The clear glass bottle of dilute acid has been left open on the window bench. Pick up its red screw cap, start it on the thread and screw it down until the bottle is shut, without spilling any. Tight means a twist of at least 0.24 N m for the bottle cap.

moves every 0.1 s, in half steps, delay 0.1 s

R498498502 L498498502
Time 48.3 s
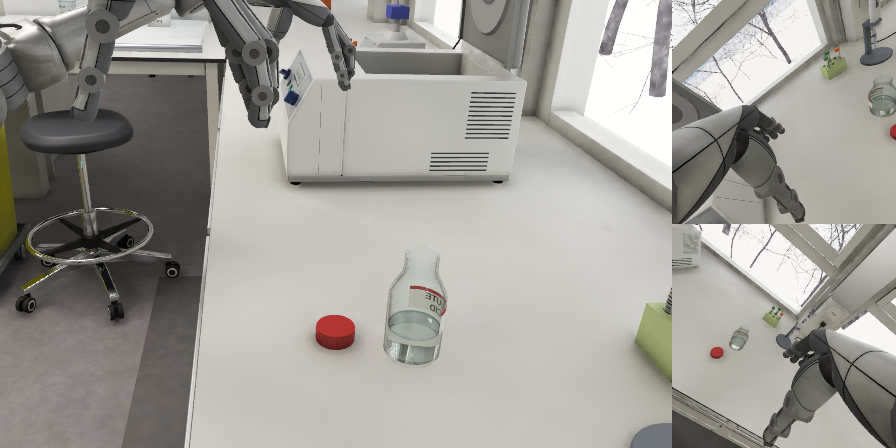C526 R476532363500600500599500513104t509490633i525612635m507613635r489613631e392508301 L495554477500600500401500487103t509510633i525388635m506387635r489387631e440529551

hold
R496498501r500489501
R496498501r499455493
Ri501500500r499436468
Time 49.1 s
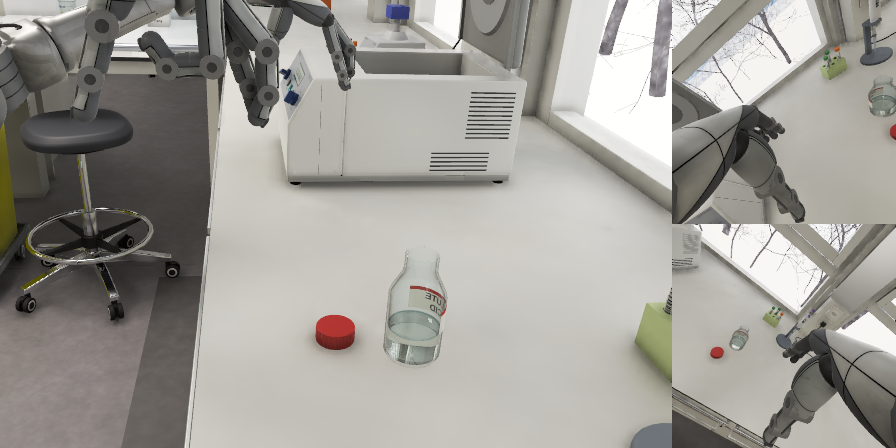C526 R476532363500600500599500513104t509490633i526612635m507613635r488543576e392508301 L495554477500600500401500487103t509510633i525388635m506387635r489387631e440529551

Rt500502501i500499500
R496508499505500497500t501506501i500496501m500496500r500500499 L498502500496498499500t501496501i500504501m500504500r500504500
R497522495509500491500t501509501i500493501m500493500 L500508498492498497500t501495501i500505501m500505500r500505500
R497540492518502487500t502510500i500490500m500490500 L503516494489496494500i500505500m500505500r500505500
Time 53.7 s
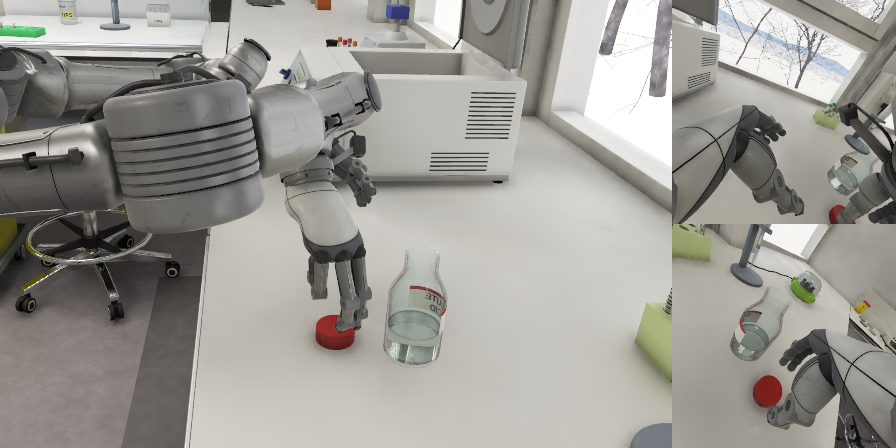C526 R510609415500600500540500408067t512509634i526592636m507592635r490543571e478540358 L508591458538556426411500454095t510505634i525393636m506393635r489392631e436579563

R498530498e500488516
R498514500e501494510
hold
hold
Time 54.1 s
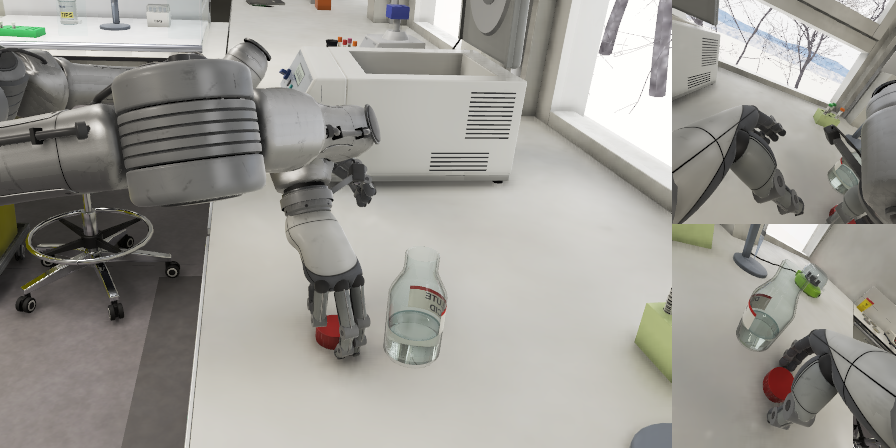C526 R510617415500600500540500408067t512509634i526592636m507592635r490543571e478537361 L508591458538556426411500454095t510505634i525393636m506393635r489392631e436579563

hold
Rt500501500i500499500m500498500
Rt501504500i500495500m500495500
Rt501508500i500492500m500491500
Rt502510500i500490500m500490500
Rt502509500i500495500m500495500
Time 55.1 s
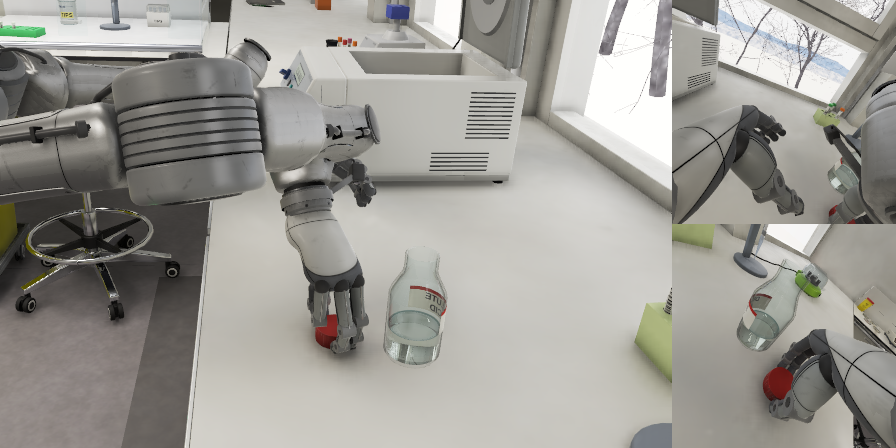C526 R510617415500600500540500408045t513519634i526581636m507580636r490543571e478537361 L508591458538556426411500454095t510505634i525393636m506393635r489392631e436579563

Rt502524495i499489498m500490497
Rt501519496i499491499m500491498r500500497
Rt501517497i499490499r500500497
R496496497t501513498i499491499m500492499r500500497
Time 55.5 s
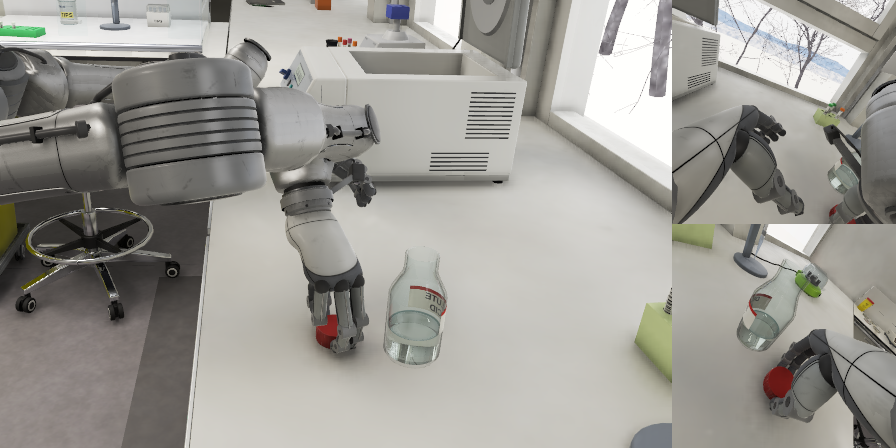C526 R510617415500600500540500408041t514522634i526580635m507579635r489543568e478537361 L508591458538556426411500454095t510505634i525393636m506393635r489392631e436579563

R496488497t500510499i499493499m500494499r500500497
R498476500t500508499i499495499m500495499r500501497e495480505
R498464500500492500500t500506499i499497499m500497499r500501497e489460506
R498452500500482500500t500505499m500498499e484456496
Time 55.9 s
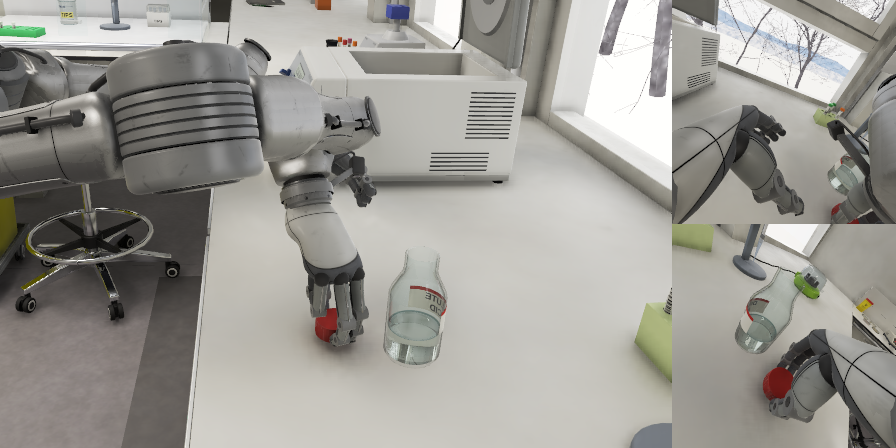C526 R510614415500600500540500409042t514521634i526580636m507579636r489544564e478535361 L508591458538556426411500454095t510505634i525393636m506393635r489392631e436579563

R498438500500474500500t500504499i500498499m500499499r500501500e482458483
R498430498500468500500t500503500i500499500r500500502e477458474
R500426498500466500500t500506499i500498500m500498500
R503422496500464500500t501510499i499496500m500496500r500500501
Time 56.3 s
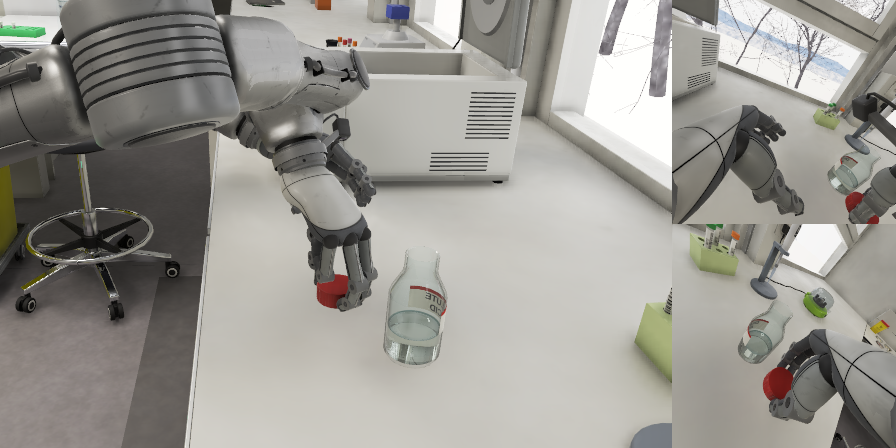C526 R510600415500600500559500419044t514520634i526580635m507579635r489545564e473524358 L508591458538556426411500454095t510505634i525393636m506393635r489392631e435579563

R505424497500464500500t501510498i499495499m500495499r500501498
R507430497500464500500t500509499r500501497
R513436496500464500500t500507499m500496499
R519444495500464500500t500507499
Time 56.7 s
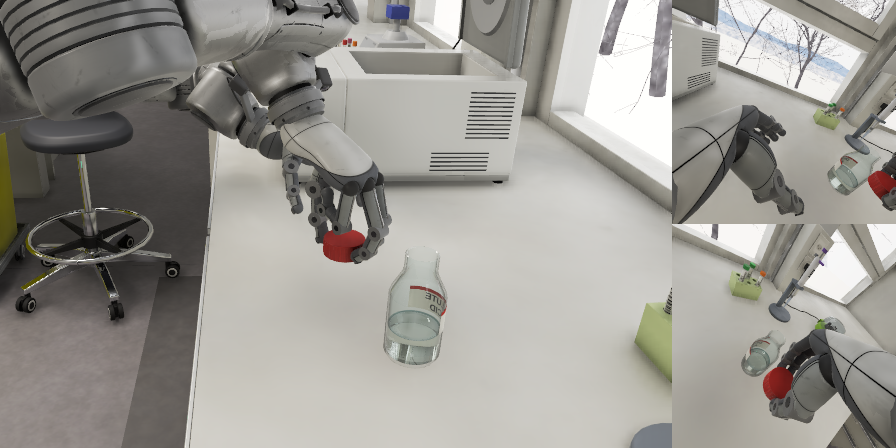C526 R512584415500600499579500439042t514521634i526580635m507579635r489545562e467516350 L508591458538556426411500454095t510505634i525393636m506393635r489392631e436579563

R525456492500464500500t500507499i500496500
R530468490502464500500t500506499i500497500m500497499r500500501 L499500496
R536478489502464498500t500506499 L507502481
R540488488500462498500t500506499 L517502464
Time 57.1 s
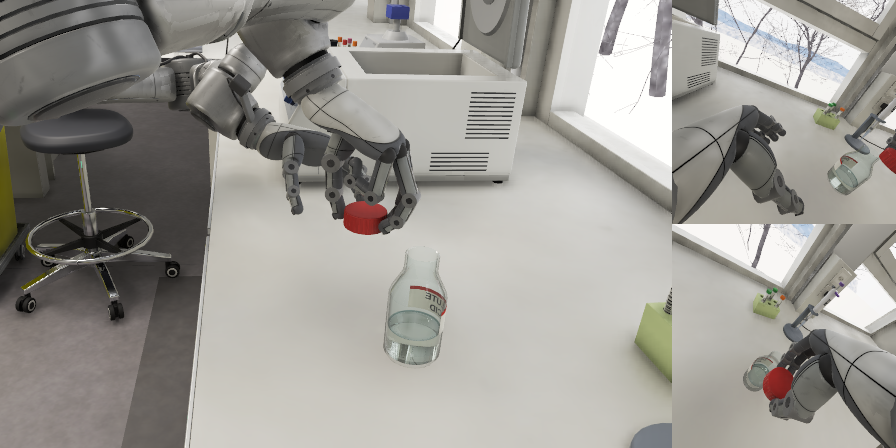C526 R518575413500600500593500463043t514520634i526580636m507579635r489545562e463515342 L508591457538556426411500454095t510505634i525393636m506393635r489392631e436579563

R542498488500462500500t500506499r500500501 L528506446
R540504488502464500500t500506500 L534510432
R536508489502464498500 L535514426
R532512491502464498500t500506499 L533516428
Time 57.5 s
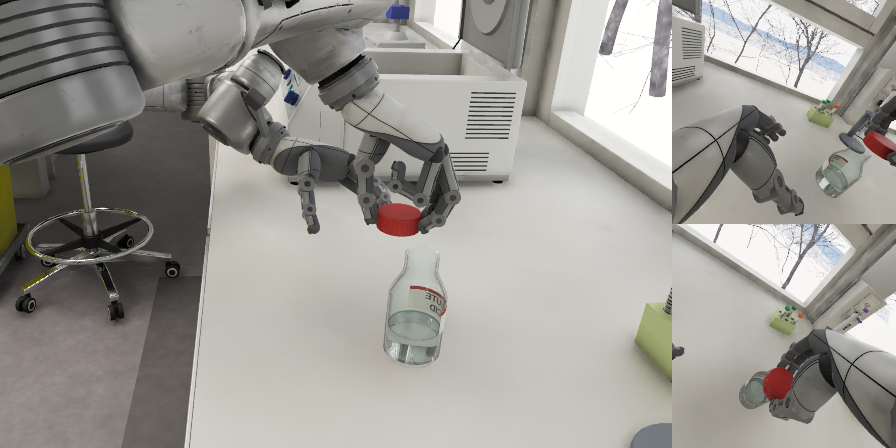C526 R527575411500600499600500491043t514520634i526580636m507579635r489545563e462519336 L515593445538556426411500454095t510505634i525393636m506393635r489392631e445582553

R523514493502468498500 L529516438
R517514496500472500500t500504499i499498500m500498500r500499501 L523516451
R510512499500480500500r500499502 L517512464
R504508501500486498500t501506500i499497500 L512510475
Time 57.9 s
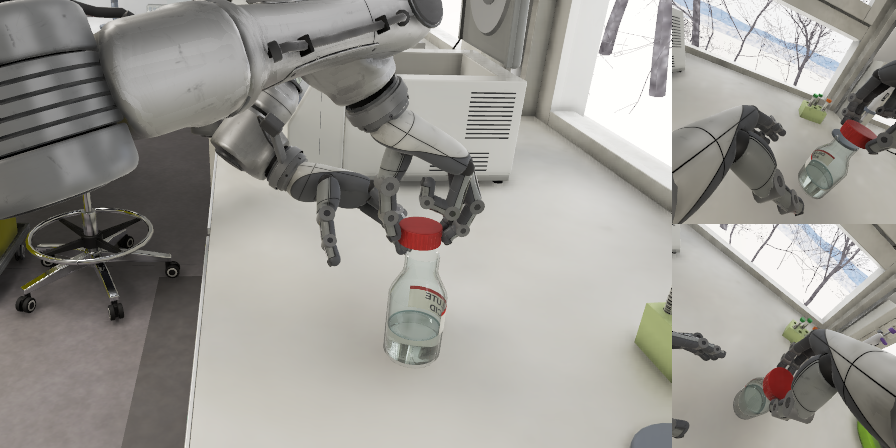C526 R533578409500600499599500514043t514520634i526580636m507579635r489545564e462525331 L521597432538556426411500454095t510505634i525393636m506393635r489392631e453585539

R500504502 L504504488
hold
R496498501502500500500t500504499
Ri500498499m500498499
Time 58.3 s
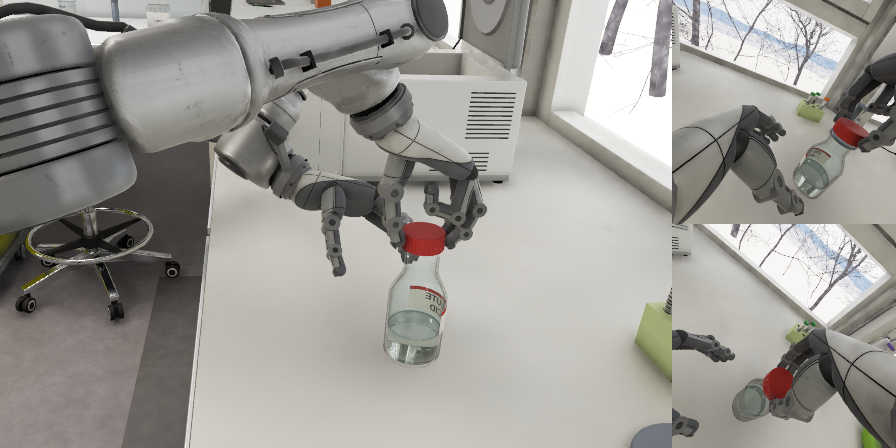C526 R533580409501600500598500518043t514520634i526580636m507579636r489544565e462527330 L523598429538556427411500454095t510505634i525393636m506393635r489392631e454586536

Rt500503499r500500501
Rt500503500r500500502
Rt501506500i499497500
R497498504t501511498i499495499m500496499r500500499
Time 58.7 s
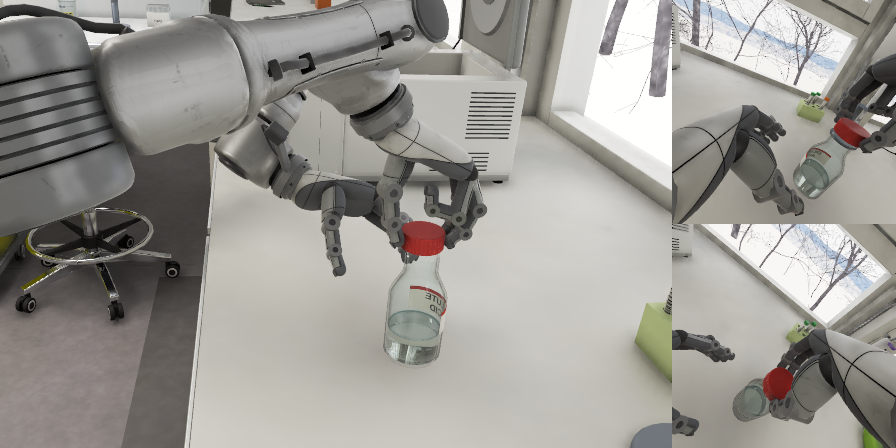C526 R533580409500600500598500518044t513519634i526580635m507579635r489544567e462527329 L523598429538556427411500454095t510505634i525393636m506393635r489392631e454586536

Rt501512498r500500497 L497498504
R497498504t501509498
Rt500507499r500501497
Rt500507499
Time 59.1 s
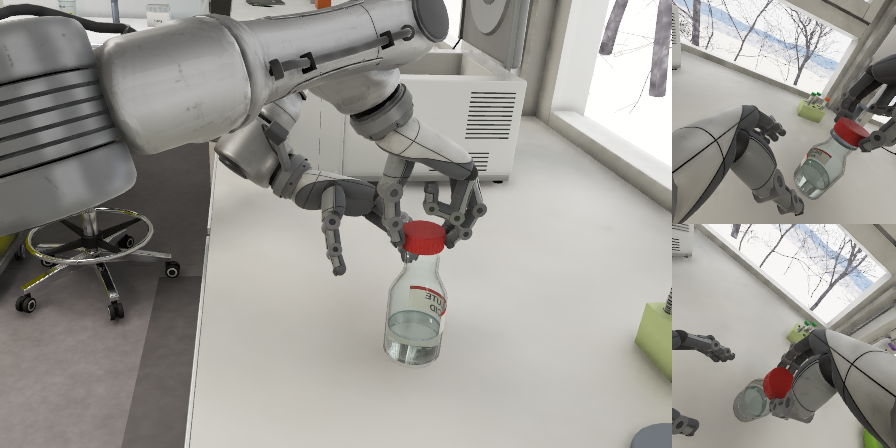C526 R533580409500600500598500518042t514521634i526580635m507579635r489544564e462527330 L523598430538556427411500454095t510505634i525393636m506393635r489392631e454586536

Rt501508499i500496500r500501498
Rt501509499 L504502488
Rt501509499r500501499 L517510464
Rt500508499 L529516442
R498498500t500507499m500497499 L537520427
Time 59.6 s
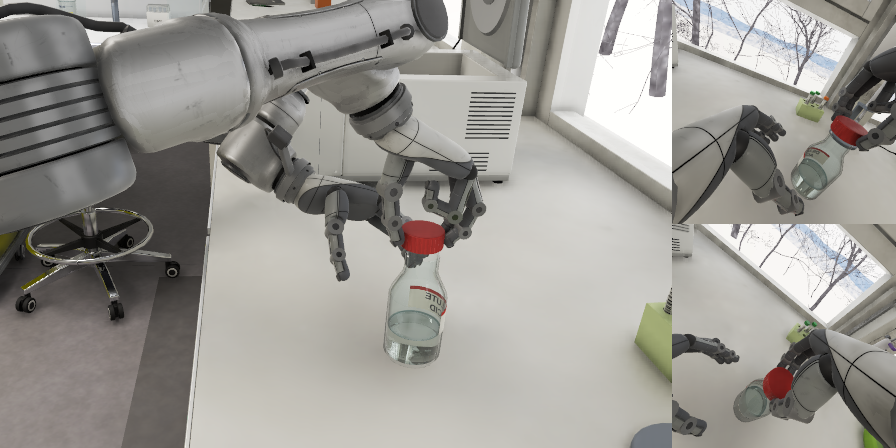C526 R533579409500600500598500518042t514521634i526580636m507579635r489546562e462527330 L525600426538556426411500454095t510505634i525393636m506393635r489392631e456587532

Rt500506499 L535520430
Rt500505500r500499501 L524514447
Ri499497500r500499502 L513508470
Rm500498500 L503502490
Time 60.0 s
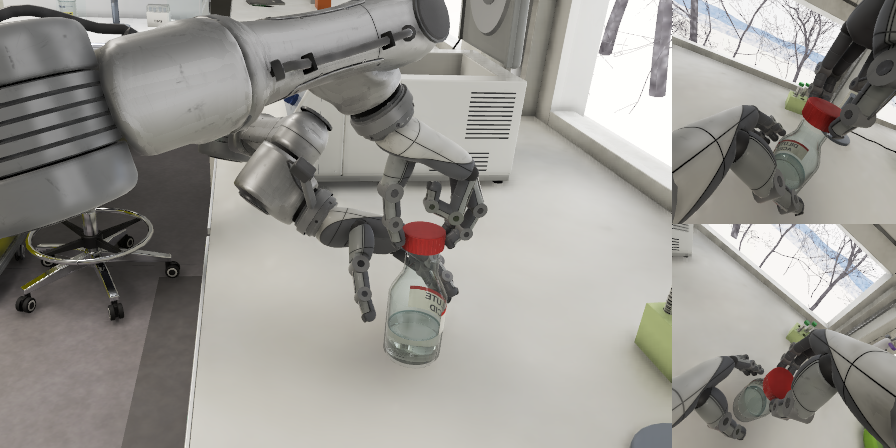C526 R534580409500600500598500518043t514520634i526580636m507579635r489546562e462527330 L532604411538556426411500454095t510505634i525393636m506393635r489392631e461588518

Rr500499502 L498498500
Rt500504499i500498499
Rr500499502
Rt500502500m500499500r500499503 L498498500t501497500i500503500m500504500r500504500
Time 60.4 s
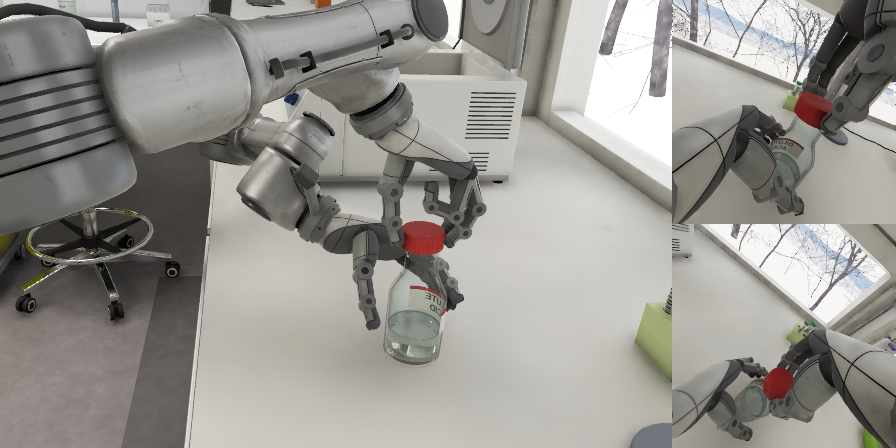C526 R533579409500600500598500518043t514520634i526580636m507579635r489545564e462527330 L533605410538556427411500454095t510505634i525393636m506393635r489392631e461588516

Rt501504500 Lt501493500i500507500m500507500r500507500
Rt501508499i499497500m500497499r500500501 Lt502490500i500509500m500510500r500510500
Rt501509499r500501498 Lt502490500i500510500m500511500r500510500
Rt501507499 Lt502490500i500510500m500511500r500511500
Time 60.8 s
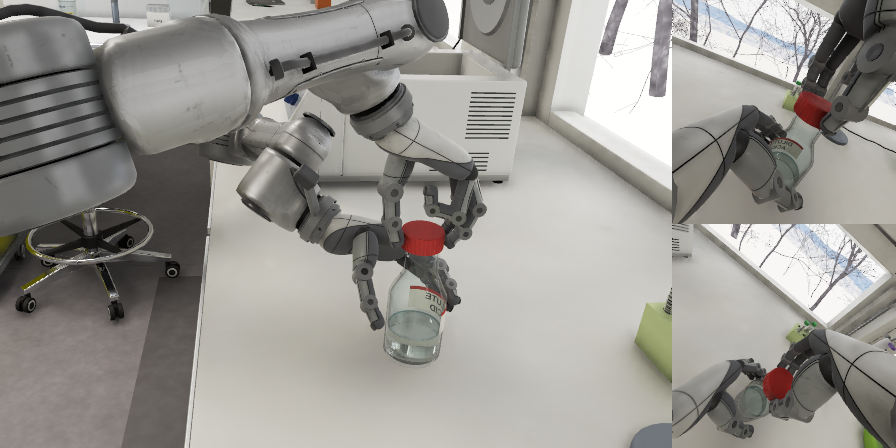C526 R533580409500600500598500518043t514520634i526580635m507579636r489544567e462527330 L533605410538556427411500454082t511498634i525400636m506400635r489399631e461588516

Rt501506499r500501498 Lt502489500i500511500m500511500r500511500
Rt500505499 Lt502489500i500511500m500511500r500511500
Rt500504500m500498500 Lt499500500i500502500m501500500r500505500
Rr500499501 Lt500488499i500504499m500502499
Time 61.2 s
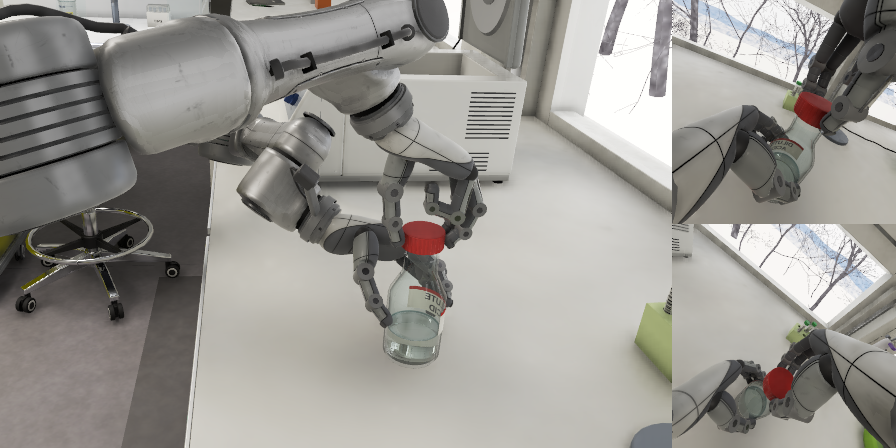C526 R533580409500600500598500518043t514520634i526580636m506579635r489545565e462527330 L533605410538556427411500454062t512489634i525410636m506411636r489413631e461588516

Lt502475497i499510499m500504499r500502500
Lt503466494i499516498m499509498r500504500
Rt501504499i500498499r500500501 L497496504t502468494
Rt500503499r500500502 Lt503467494i499519498m500512498r500505499
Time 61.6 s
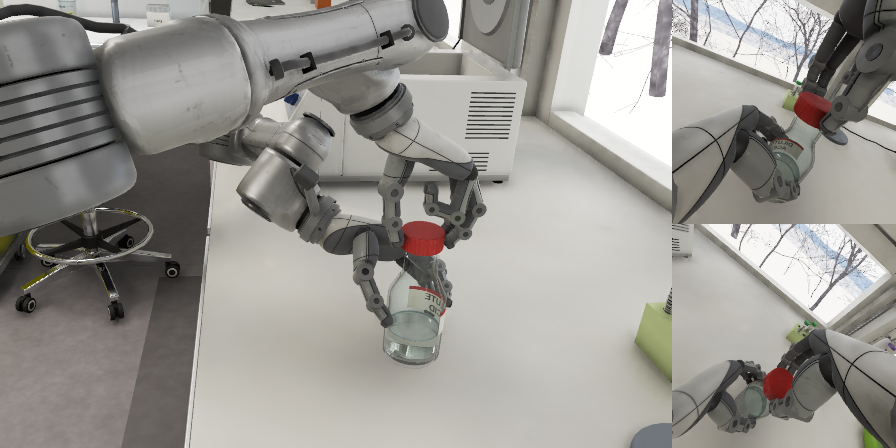C526 R533580409500600500598500518043t513520635i526580636m506579636r489544565e462527330 L533605410538556427411500454060t512487634i525411635m507410635r489413631e461588516

Ri500498500m500499500 Lt502467494
Rt501504499r500500502 Lt502467494
Rt501509499i499496500m500497499r500500499 Lt502467493
Rt501509499r500501498 Lt502466493
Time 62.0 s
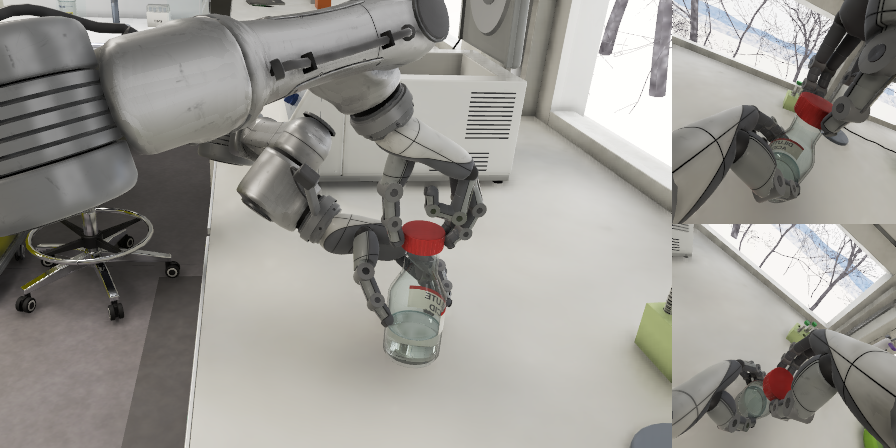C526 R533580409500600500598500518044t514520634i526580636m506579636r489544567e462527330 L533605410538556427411500454060t512487634i525411635m507411635r489414631e461588516

Rt501508499r500500497 Lt502466493
Rt501506499r500501497 Lt502466493
Rt500505499i500497499r500500499 L496496501t502467493
Lt502467493
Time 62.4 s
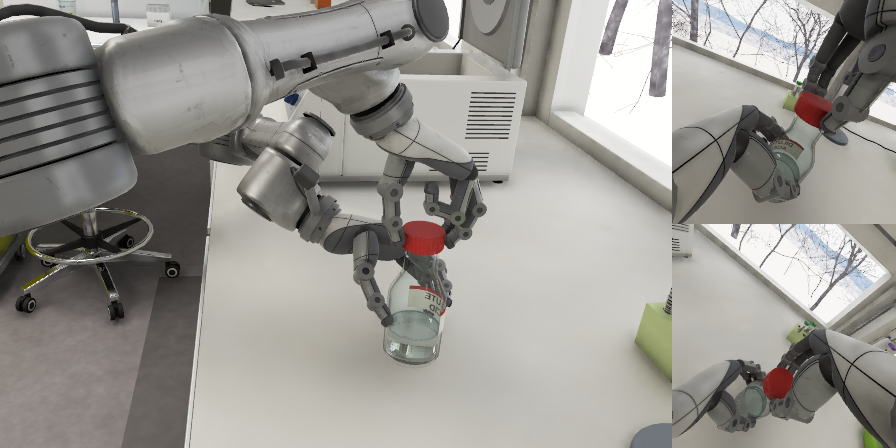C526 R533580409500600500598500518043t514521634i526580636m506579636r489545565e462527330 L533605410538556427411500454060t512487634i525411636m507411635r489414631e461588516

Rm501498500 Lt502467493
Rt501510499i499495500m500496499r500500501 Lt502467493
R496498501t502519497i499491499m500491498 Lt502467493
R496500501t503530493i498485497m499486495r500500499 Lt502467493
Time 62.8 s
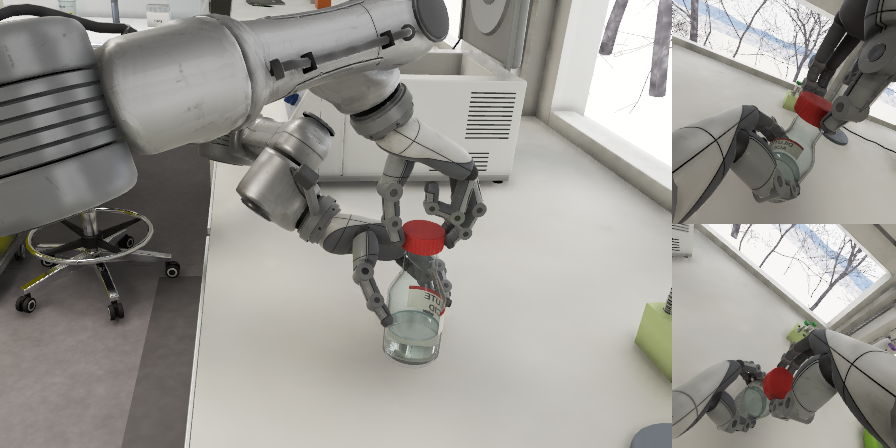C526 R533580409500600500598500518043t514520634i526580635m507579636r489545565e462527330 L533605410538556427411500454060t512487634i525411636m507411635r489414631e461588516

R496502499t503532491i498483496m500484494r500501497 Lt502467493
R496504501t503532491i498482496 L498496502t502467493
R498506502t503532491m500484495r500501497 Lt502467493
R498506502t503532491r500501498 Lt502467493
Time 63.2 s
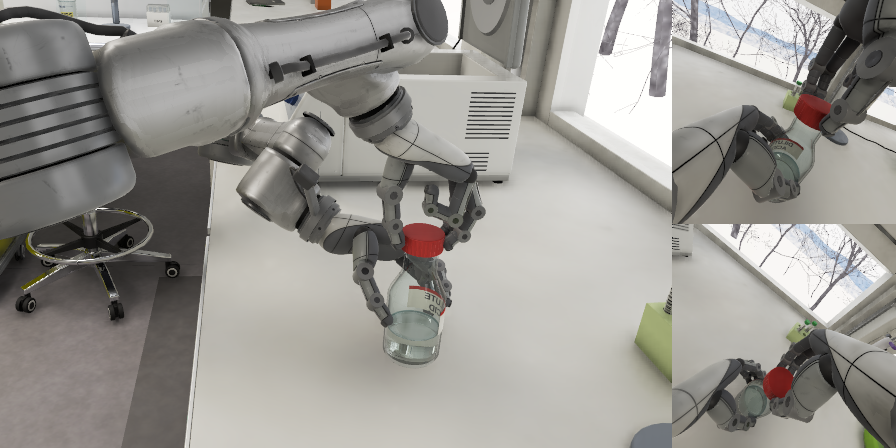C526 R533580409500600500598500518040t514522634i526579636m507578635r489546562e462527329 L533605410538556427411500454060t512487634i525411636m507411635r489414631e461588516

R498506502t503533490 Lt502467493
R496508501t503533490 Lt502467493
R496508501t503533490 Lt502467493
R498506502t503533490 Lt502467493
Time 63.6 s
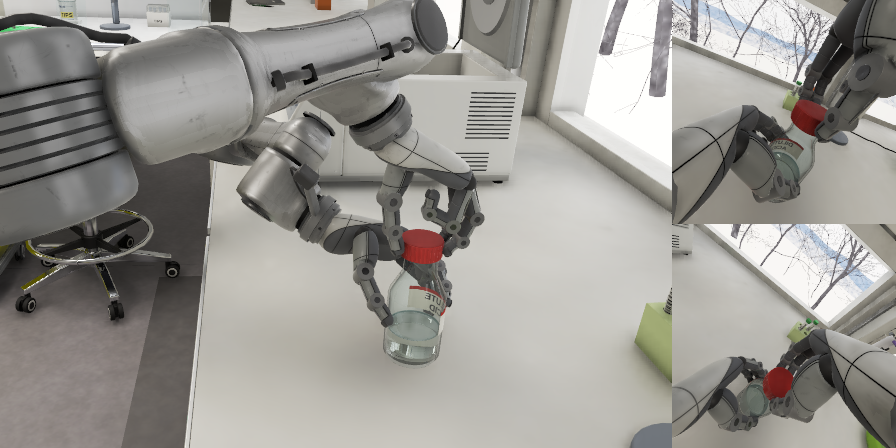C526 R533583409500600500598500518040t514522634i527579636m507578635r489547561e462528329 L533605410538556427411500454060t512487634i525411636m507411635r489414631e461588516

R498508502t503532491 Lt502467493
R498512502t503532490 Lt502467493
R498514502t503532491 Lt502467493
R498514500t503533490 Lt502467493
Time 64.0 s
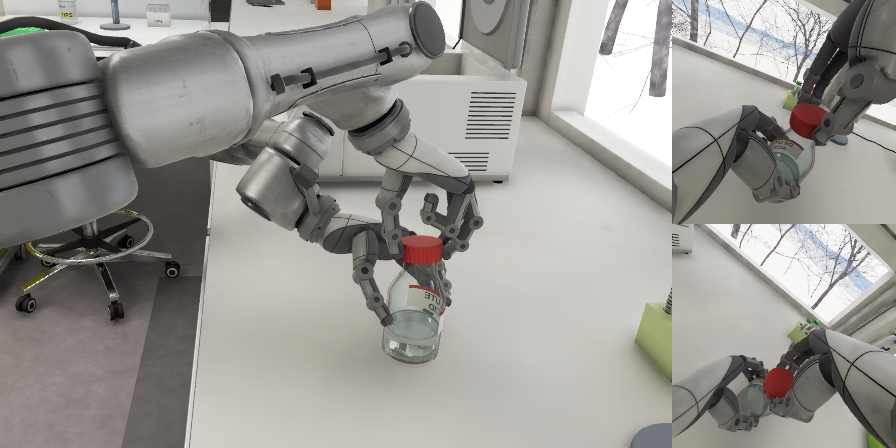C526 R533584409501600500598499519040t514522634i527578636m507577635r489547561e463528329 L533605410538556427411500454060t512487634i525411636m507411635r489414631e461588516

R498498502500500500500t503533490m500486496 Lt502467493
R498498500t503533491 L498498502t502467493
Rt503533490 L498498502t502467493r501504500
Rt504533490 Lt502467493m499512498
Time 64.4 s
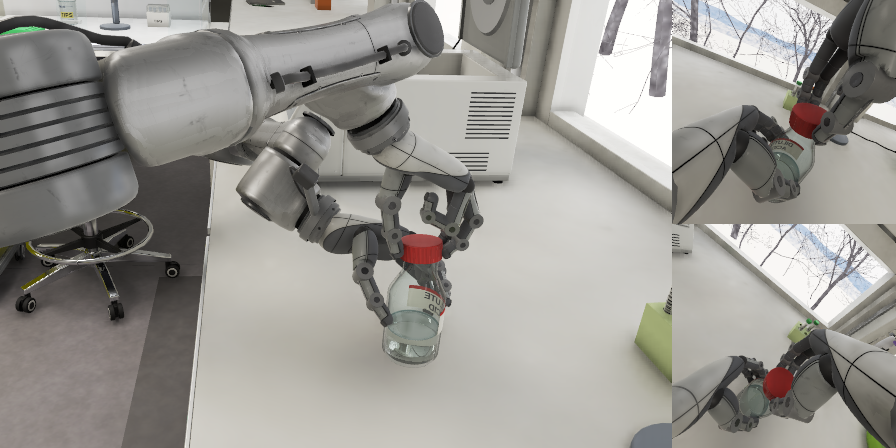C526 R533583409501600500598499519040t514521634i527578636m507577634r489547561e463528329 L533605410538556427411500454060t512487634i525411636m507411635r489414631e461588516

Rt504533490 Lt502467493
Rt504533490 Lt502467493
R496496501500500502500t504533490 Lt502467493
R498500502t504533490 Lt502467493
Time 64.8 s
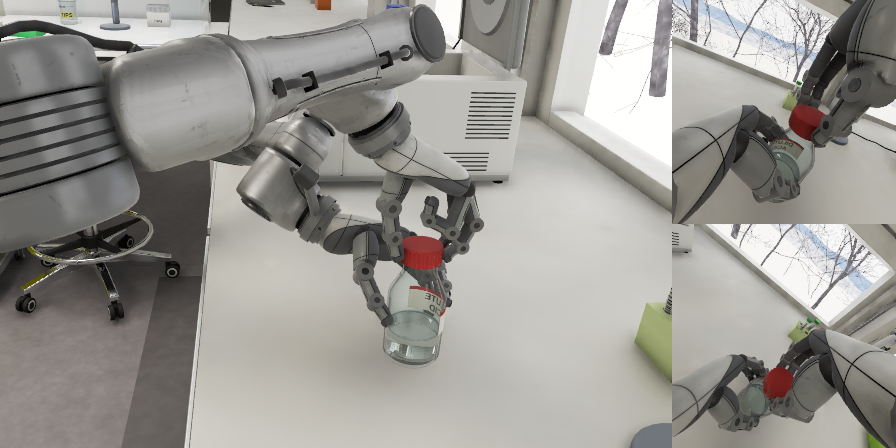C526 R533584409501600500598499519040t514522634i527578636m507578635r489547561e463529329 L533605410538556427411500454060t512487634i525411636m506411635r489414631e461588516

R500504502t504533490 Lt502467493
R497506504t504533490 Lt502467493
R493506505t504533490 Lt502467493
R493506503t504533490 Lt502467493
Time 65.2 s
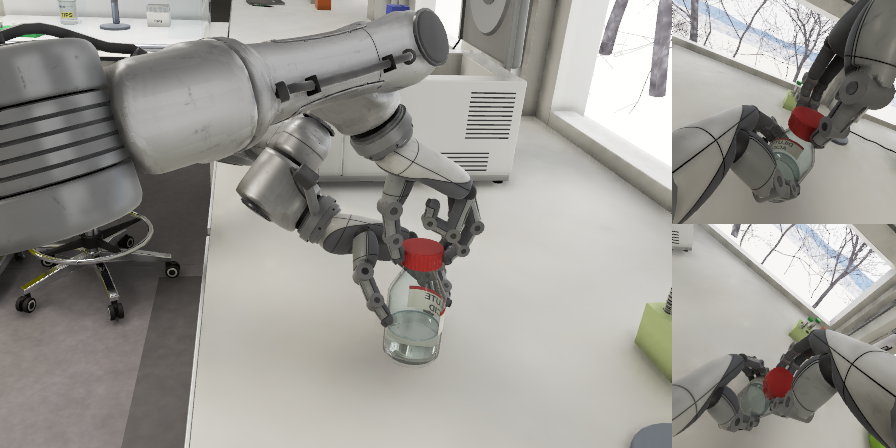C526 R534585409500600500598500519040t514522634i527578636m507578635r489547561e463529329 L533605410538556427411500454060t512487634i525411636m506411635r489414631e461588516

R494506499t504533490 Lt502467493
R496510497t504533490 Lt502467493
R498508500t504532490 Lt502467493
Rt504532490i497482495 Lt502467493
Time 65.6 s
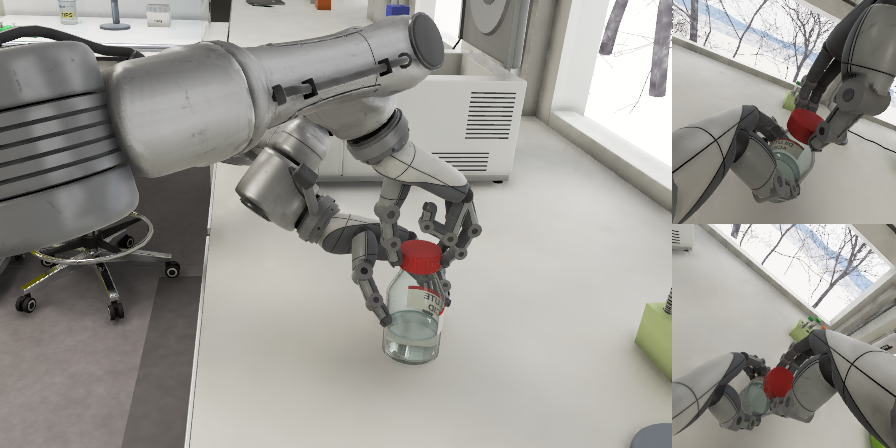C526 R533586409501600500598499519040t514522634i527579636m507578635r489547561e463530329 L533605410538556427411500454060t512487634i525411636m506411635r489414631e461588516

R497508504t504532490 Lt502467493
Rt504532491 Lt502467493
Rt504532491 Lt502467493
Rt504532491 Lt502467493
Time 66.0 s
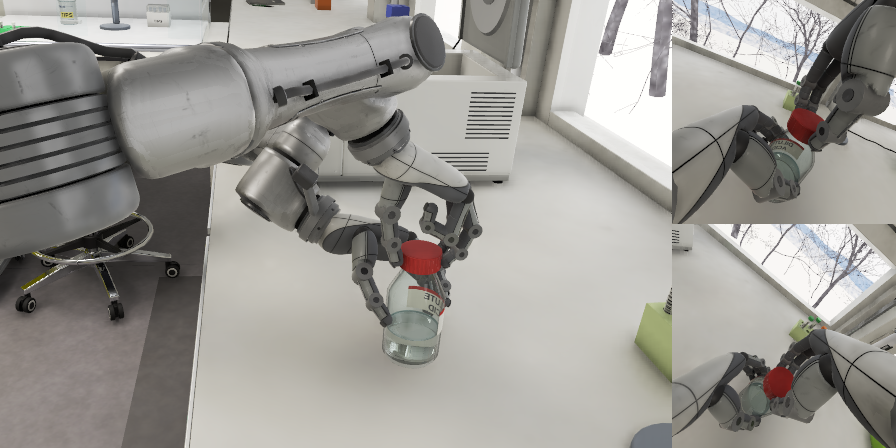C526 R533586409500600500598500519040t514522634i527579635m507578635r489547561e463530329 L533605410538556427411500454060t512487634i525411636m506411635r489414631e461588516

Rt504532491 Lt502467493
R497506504500504500500t504532491 Lt502467493
R497506504500524502500t504532491 Lt502467493
R497506504497548504500t504532491i497483496 Lt502467493
